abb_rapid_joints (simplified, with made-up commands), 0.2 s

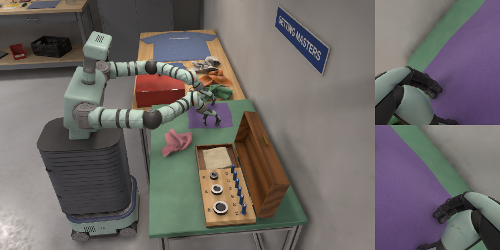R joints 102 40 -81 67 83 -72 81, 721 -96 863, 1 -1 -100, 100 -3 1, 46, tips 13 10 105, 18 69 105, 3 69 105. L joints 94 38 -66 64 79 -75 67, 732 104 863, 1 0 -100, -100 7 -1, 47, tips 12 -10 105, 18 -69 106, 4 -69 105. Torso joints 143. Base. Camera 482 -1397 1847, 7 80 -60, 100 -10 -2
T_ROB_R: MoveAbsJ [101.5,39.7,-81.1,67.3,82.7,-72.5,80.6], v10, fine, tool0;
T_ROB_R: g_MoveTo 46.2;
T_ROB_R: Set_thumb [12.6,10.0,104.7];
T_ROB_R: Set_index [17.7,68.5,105.3];
T_ROB_R: Set_middle [3.4,69.1,105.3];
T_ROB_L: MoveAbsJ [94.1,38.2,-66.5,63.7,78.7,-74.9,67.3], v10, fine, tool0;
T_ROB_L: g_MoveTo 46.5;
T_ROB_L: Set_thumb [12.5,-9.7,104.6];
T_ROB_L: Set_index [18.1,-68.7,105.5];
T_ROB_L: Set_middle [3.5,-68.9,105.4];
Set_torso [143.2];
Set_base [0.0,0.0,0.0];

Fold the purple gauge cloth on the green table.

T_ROB_R: MoveAbsJ [101.3,39.4,-81.2,67.1,82.3,-72.2,80.6], v10, fine, tool0;
T_ROB_R: g_MoveTo 46.1;
T_ROB_R: Set_thumb [12.6,10.0,103.7];
T_ROB_R: Set_index [17.7,68.7,105.3];
T_ROB_L: MoveAbsJ [93.9,37.9,-66.5,63.1,78.4,-74.4,66.9], v20, fine, tool0;
T_ROB_L: g_MoveTo 46.4;
T_ROB_L: Set_thumb [12.5,-10.7,104.6];
T_ROB_L: Set_index [18.1,-68.8,105.5];
T_ROB_L: Set_middle [3.5,-69.0,105.5];
